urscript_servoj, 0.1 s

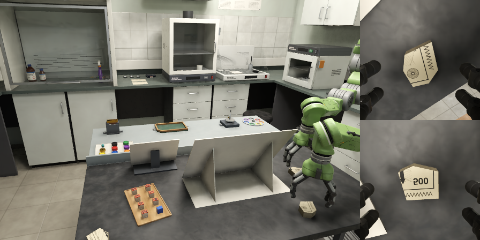R joints -36 30 48 22 137 124 -4, 536 138 75, 0 0 -100, -100 6 0, 106, tips 18 -61 146, 18 61 147, -18 61 147, -18 -61 146. L joints 17 38 20 51 126 140 80, 622 365 73, -1 0 -100, -87 49 0, 92, tips 18 54 147, 18 -54 147, -18 -54 147, -18 54 147. Torso joints 721. Base. Camera 1139 1041 637, -6 -93 -37, -100 6 2
servoj([-0.6340, 0.5232, 0.8327, 0.3891, 2.3860, 2.1697, -0.0637]) # right
rq_move(41) # right
set_thumb([0.018, -0.061, 0.146]) # right
set_index([0.018, 0.061, 0.147]) # right
set_middle([-0.018, 0.061, 0.147]) # right
set_ring([-0.018, -0.061, 0.146]) # right
servoj([0.2992, 0.6583, 0.3449, 0.8922, 2.2045, 2.4369, 1.3900]) # left
rq_move(69) # left
set_thumb([0.018, 0.054, 0.147]) # left
set_index([0.018, -0.054, 0.147]) # left
set_middle([-0.018, -0.054, 0.147]) # left
set_ring([-0.018, 0.054, 0.147]) # left
set_torso([0.721])
set_base([0.000, 0.000, 0.0000])

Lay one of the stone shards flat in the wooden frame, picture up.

servoj([-0.6314, 0.5268, 0.7817, 0.4035, 2.4151, 2.1204, -0.0459]) # right
rq_move(63) # right
set_thumb([0.018, -0.055, 0.146]) # right
set_index([0.018, 0.056, 0.147]) # right
set_middle([-0.018, 0.056, 0.147]) # right
set_ring([-0.018, -0.055, 0.146]) # right
servoj([0.2980, 0.6666, 0.2882, 0.8988, 2.2600, 2.3595, 1.4465]) # left
rq_move(89) # left
set_thumb([0.018, 0.048, 0.147]) # left
set_index([0.018, -0.050, 0.147]) # left
set_middle([-0.018, -0.050, 0.147]) # left
set_ring([-0.018, 0.050, 0.147]) # left
set_base([0.000, 0.000, 0.0002])
